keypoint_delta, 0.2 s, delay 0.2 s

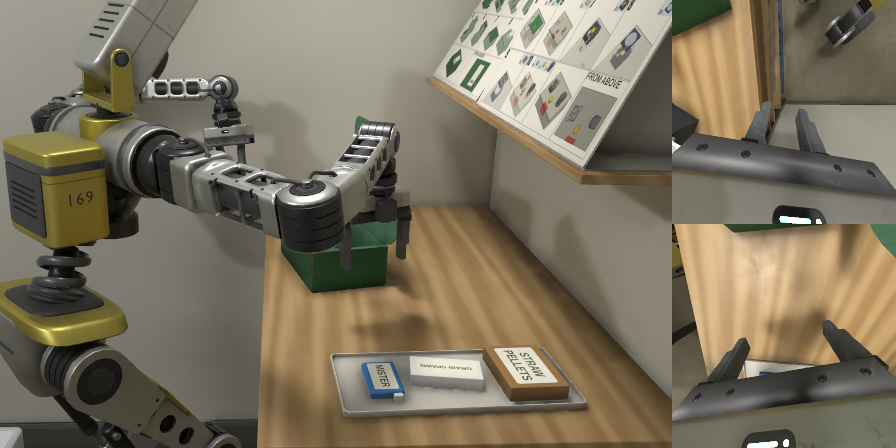R 82 453 1199, 2 100 1, 89 -2 46, 102. L -231 446 1700, 13 98 -18, -97 16 17, 35. Base. Camera 1356, 1 31 95, 100 -3 0

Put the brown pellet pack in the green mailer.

R562508413481498522509503475 L500501500501500500501500499
